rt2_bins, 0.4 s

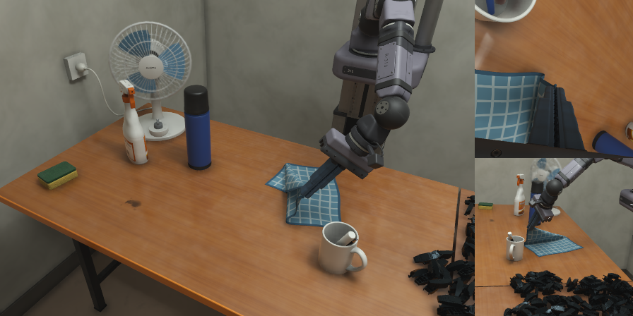R 633 13 113, 23 -52 -83, 32 -76 56, 2. Camera 1369 213 707, -73 -40 -56, -48 88 1

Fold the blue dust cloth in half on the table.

0 125 136 123 127 127 128 248
